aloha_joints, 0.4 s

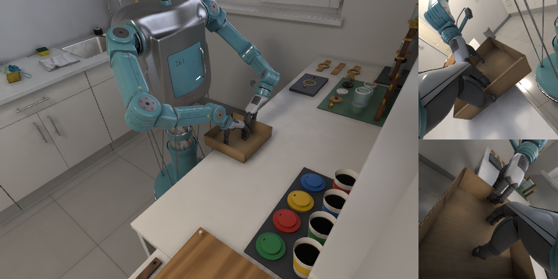R joints 69 32 -103 102 49 -33 16, 397 -26 15, 1 1 -100, 36 93 1, 71, tips 15 2 124, 21 88 125, 5 88 125. L joints 35 34 -49 98 74 -67 -53, 397 99 30, 0 -5 -100, 2 100 -5, 12, tips 15 -35 123, 21 -61 125, 4 -62 124. Torso joints 329. Base. Camera 902 -749 743, -52 57 -63, 78 63 -7
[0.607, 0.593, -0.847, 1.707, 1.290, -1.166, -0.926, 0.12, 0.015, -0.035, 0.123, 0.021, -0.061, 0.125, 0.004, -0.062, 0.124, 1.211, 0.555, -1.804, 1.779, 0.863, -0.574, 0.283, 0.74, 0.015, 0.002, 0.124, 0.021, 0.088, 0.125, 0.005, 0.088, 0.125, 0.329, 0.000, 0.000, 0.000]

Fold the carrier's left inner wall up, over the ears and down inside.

[0.510, 0.615, -0.732, 1.621, 1.555, -1.093, -1.205, 0.00, 0.017, -0.054, 0.116, 0.021, -0.049, 0.120, 0.004, -0.057, 0.123, 1.193, 0.552, -1.815, 1.752, 0.858, -0.556, 0.273, 0.70, 0.016, 0.006, 0.124, 0.021, 0.088, 0.125, 0.004, 0.088, 0.126, 0.328, 0.000, 0.000, 0.000]
